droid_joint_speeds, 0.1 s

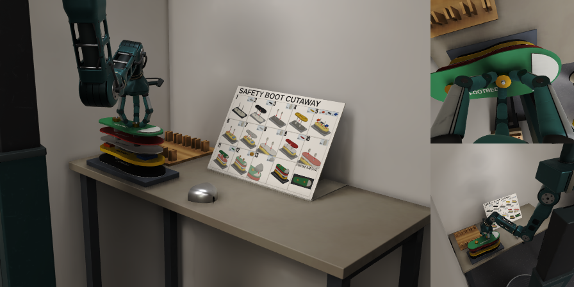R joints -46 7 105 9 -73 167, 347 302 233, 1 0 -100, -51 -86 -1, 25, tips 0 -20 152, 20 11 152, -17 10 151. Torso joints 839. Base. Camera -418 -1321 662, 53 80 -27, 84 -55 0

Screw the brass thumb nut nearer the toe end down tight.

[-0.01, -0.01, 0.01, -0.01, 0.00, 0.01, 0.83, 0.000, -0.019, -0.001, 0.012, 0.017, 0.004, -0.011, -0.004, -0.007, 0.000, 0.000, 0.000, 0.00]
